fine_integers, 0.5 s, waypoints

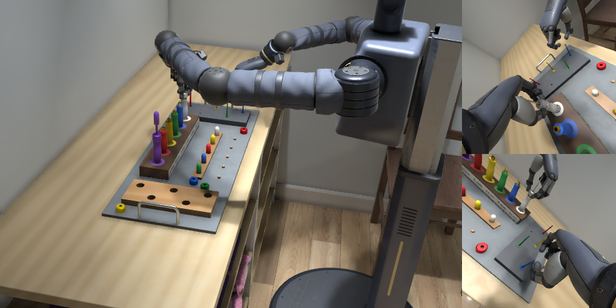R 503 -194 103, 12 5 -99, 92 38 13, 12, tips 18 28 106, 17 67 108, 6 43 74, -10 40 66, -22 39 59. L 639 -16 141, 3 1 -100, -8 100 0, 17, tips 15 -31 124, 24 -62 125, 6 -63 125, -10 -42 57, -22 -41 52. Base. Camera -101 1437 854, 31 -81 -50, -92 -39 5
50326,-19362,10252,17017,25506,1584,1238,1753,2760,10608,1723,6655,10801,637,4340,7425,-973,4007,6589,-2165,3918,5937,63850,-1552,14071,-1215,31052,97,1693,1500,-3061,12397,2394,-6246,12514,573,-6262,12505,-970,-4162,5667,-2178,-4147,5151,0,0,0

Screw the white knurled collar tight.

50332,-19409,10247,17019,25512,1592,1288,1753,2741,10638,1697,6642,10790,635,4361,7363,-976,4011,6596,-2147,3911,5936,63620,-1744,14047,3065,30926,-25,216,1483,-4408,11996,2269,-5536,12307,560,-5645,12259,-1069,-4247,5578,-2130,-4106,5182,4,0,-2
